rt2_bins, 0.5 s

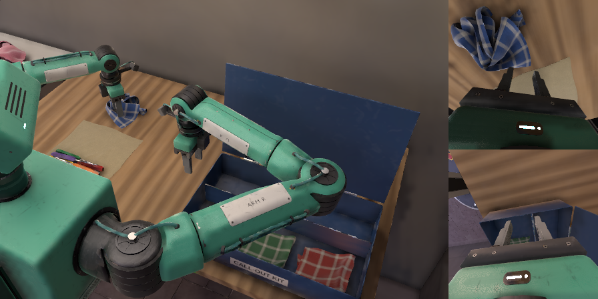R 476 -143 186, 1 0 -100, 100 1 1, 50. L 689 285 73, 0 0 -100, -60 -80 0, 43. Base. Camera -251 -576 1041, 65 31 -69, 43 -90 1

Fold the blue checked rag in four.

0 128 128 128 128 128 128 139 130 127 117 128 129 183 163 128 128 128
